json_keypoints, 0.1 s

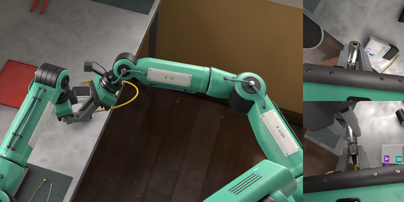R 622 262 134, -15 72 -68, 97 -3 -25, 19. L 623 310 137, 1 -10 -99, 100 -4 1, 22. Camera -179 367 1345, 53 -22 -82, -33 -94 4
{"right": {"points": [640.0, 175.5, 215.4, 602.7, 262.3, 138.9, 640.8, 261.2, 129.2]}, "left": {"points": [621.7, 322.0, 256.3, 643.6, 308.9, 137.2, 602.1, 310.5, 136.7]}}

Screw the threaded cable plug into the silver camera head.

{"right": {"points": [669.1, 174.6, 201.6, 611.2, 262.5, 142.1, 635.0, 261.6, 124.8]}, "left": {"points": [621.7, 322.9, 256.1, 632.1, 309.9, 136.8, 612.2, 310.6, 136.7]}}
